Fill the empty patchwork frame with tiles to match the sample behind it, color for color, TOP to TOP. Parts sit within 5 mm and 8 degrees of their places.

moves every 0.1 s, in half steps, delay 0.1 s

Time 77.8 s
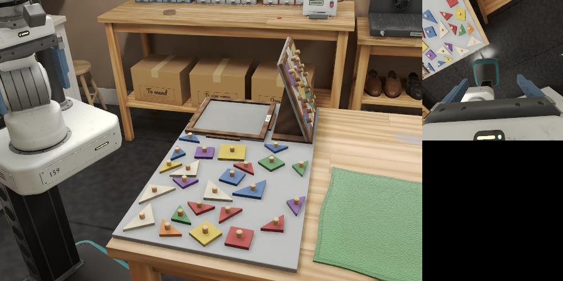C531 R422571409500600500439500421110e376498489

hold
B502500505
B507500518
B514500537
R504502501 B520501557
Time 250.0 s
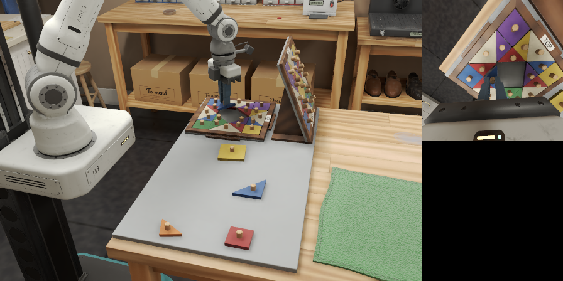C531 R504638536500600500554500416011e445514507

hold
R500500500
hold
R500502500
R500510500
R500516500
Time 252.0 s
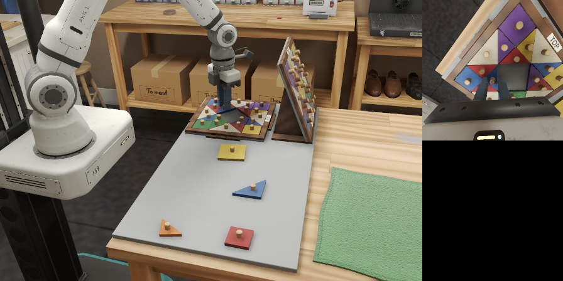C531 R504642536500600500554500416022e447516508

R500470493
R501476483
R502486451
R504490420
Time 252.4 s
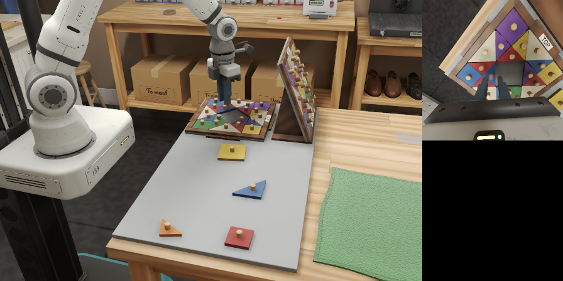C531 R504636535500600500554500416022e444513506

R506494394500498500500
R506498384
R505500378500498500500
R506500376500498500500
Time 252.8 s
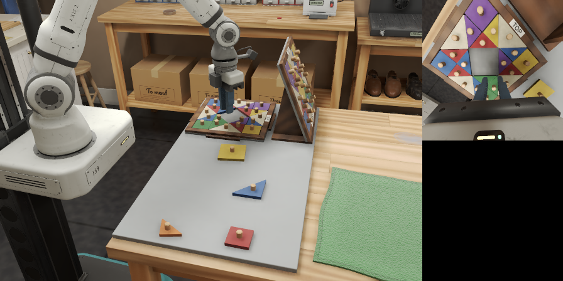C531 R506635514500600500554500416022e443510496

R508504378
R506508384498498499500
R504512402497496500500
R503512424
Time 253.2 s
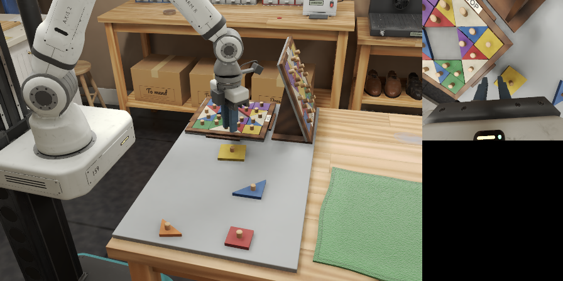C531 R507636488500600501555501417022e443510485

R504510455
R501506478
R499506494
R500508500
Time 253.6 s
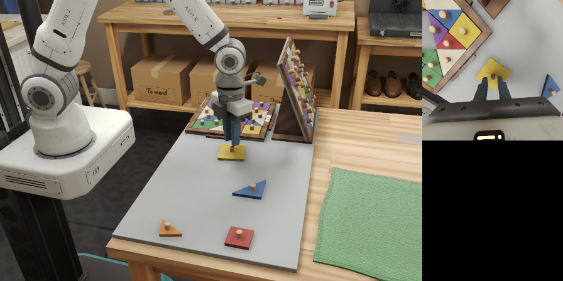C531 R508638477500600500557500418022e445511480

R500508500
R500502500
hold
hold
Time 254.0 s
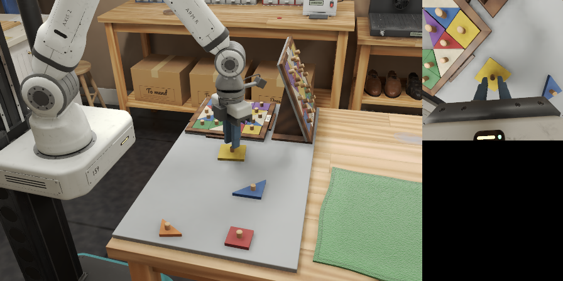C531 R508639477500600500556500417022e446511480

R500510500
R500520500
R500520500
R500514500
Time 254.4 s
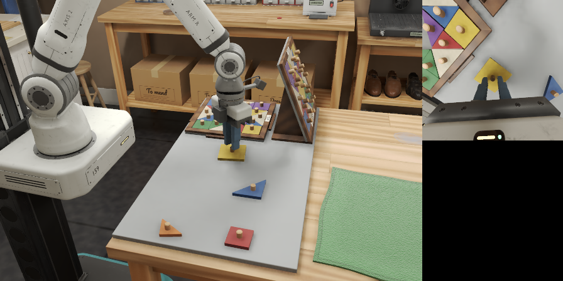C531 R508641477500600500556500417022e447512480

R500506500
R500502500
R500500500500500500478
hold
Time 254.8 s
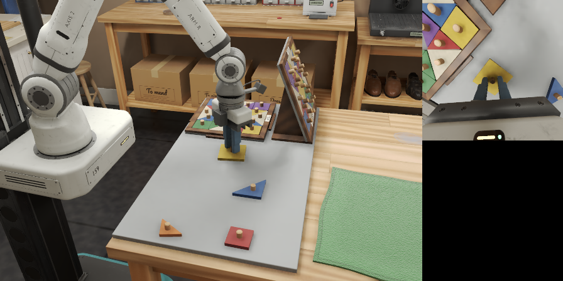C531 R508643477500600500556500417022e449513480

hold
hold
hold
hold
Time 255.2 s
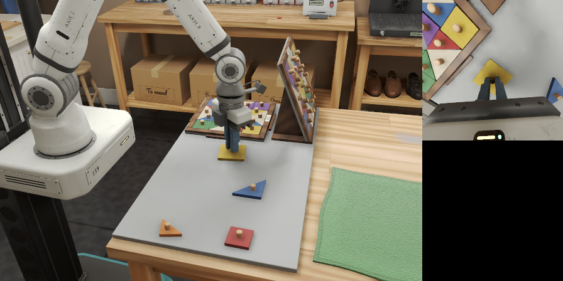C531 R508643477500600500556500417011e449513480

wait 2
R500478500
R500456500
R500448507500504500500
R500456520500510500500
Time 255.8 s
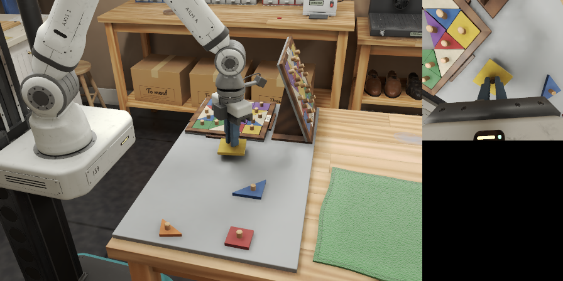C531 R508637477500600500556500417011e446511480

R504468551500528500500
R507480583500546500500
R506492610500558500500
R507498623503566500500
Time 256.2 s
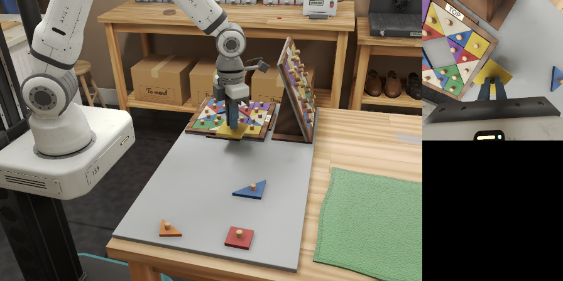C531 R509631490500600499534499406011e441509485

R506506628503568500500
R507510623503566500500
R504516604503556500500
R503518578503544500500
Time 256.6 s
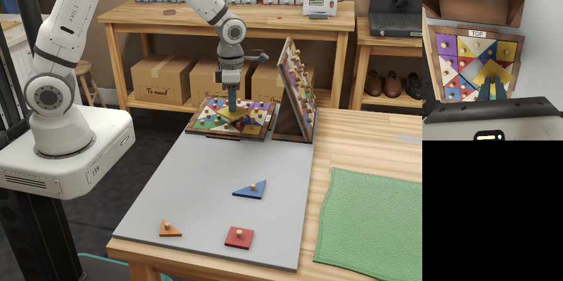C531 R510633517500600500486500401011e443511496

R502514547500528500500
R502508524500512500500
R500510507
R500516500
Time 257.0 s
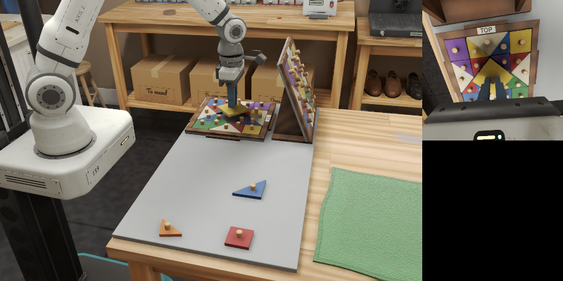C531 R510636526500600500469500405011e446513501

R500516500
R500510500
R498502499500502500500
hold
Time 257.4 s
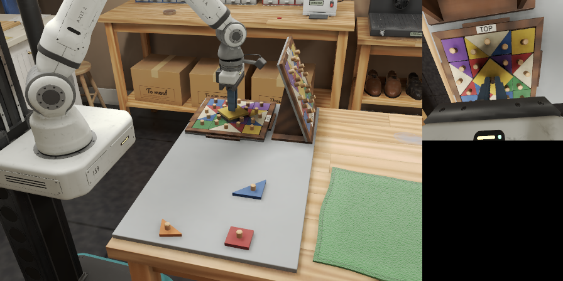C531 R510638526500600500469500405011e448514502

R500500500500500500500
hold
hold
R500508500
R500516500
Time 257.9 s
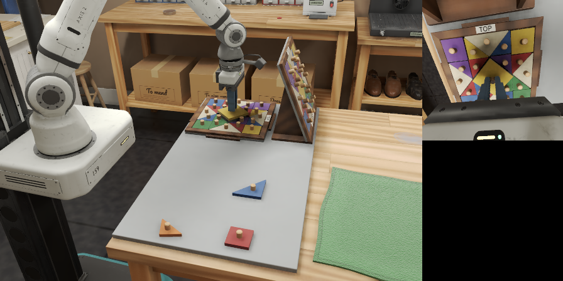C531 R510638526500600500469500405011e448515502

R500518500
R500512500
R499506502
hold
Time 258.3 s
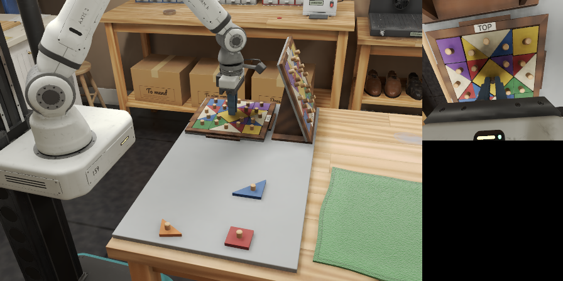C531 R510642526500600500469500405011e450516503

R500500500
hold
R500500500500500500511
hold
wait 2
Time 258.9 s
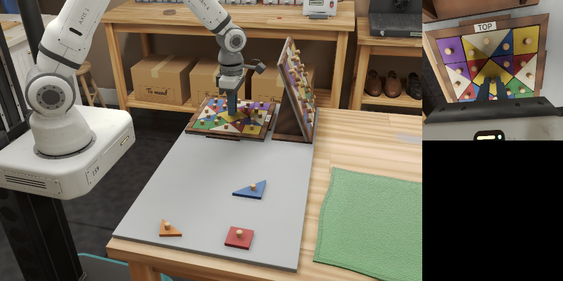C531 R510642526500600500469500405018e450516503

hold
hold
R498484499500500500538
R498472499
R498470496
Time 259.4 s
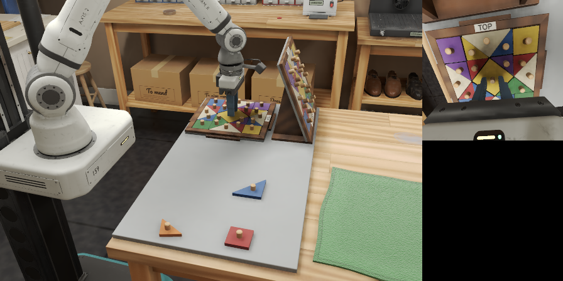C531 R510641526500600500469500405030e449516503

R493474490
R479464474
R464444458500498500500
R452422444
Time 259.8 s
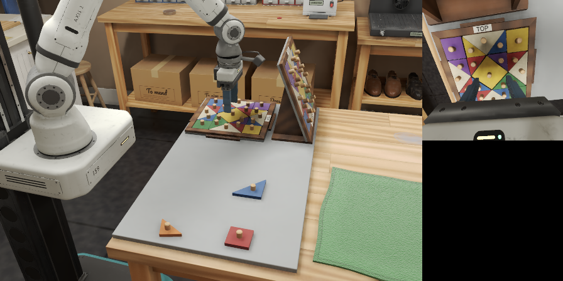C531 R508634523500600500469500405060e444512500

R447410437500498500500
R444416435
R444428435499498502500
R446446436499498502500
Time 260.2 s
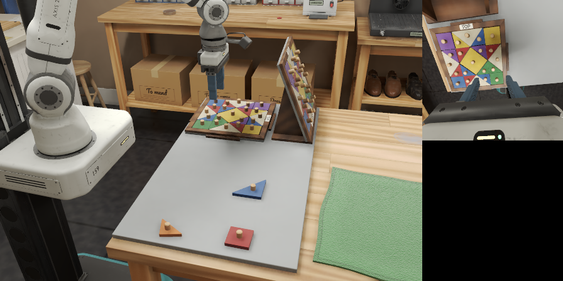C531 R497617510501600501470501405060e425502491

R447462437
R456478446499498502500
R466488459
R481496475
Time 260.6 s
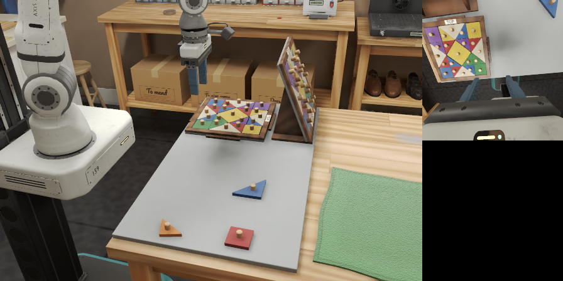C531 R486608497500600501472501404060e409499485

R491498488
hold
hold
hold
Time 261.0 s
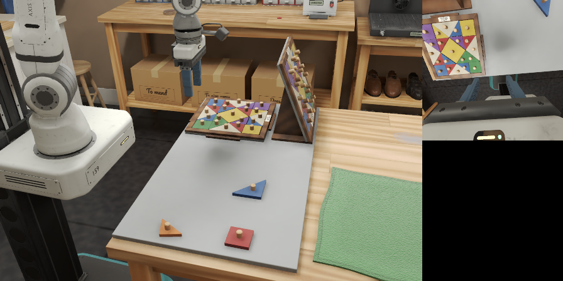C531 R484607493500600500472500404060e406498484

hold
hold
hold
hold
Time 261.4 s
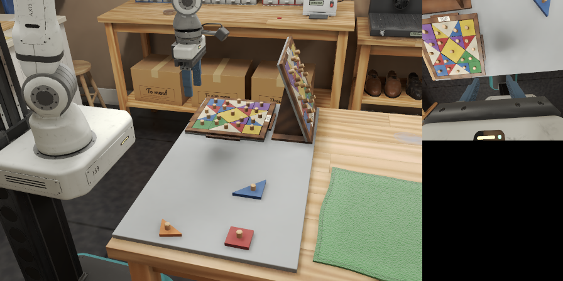C531 R484607493500600500472500404060e406498484

hold
hold
hold
hold
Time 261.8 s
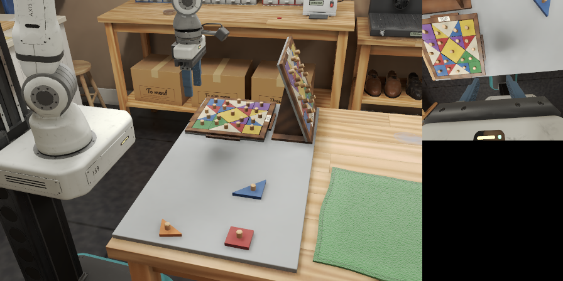C531 R484607493500600500472500404060e406498484

done
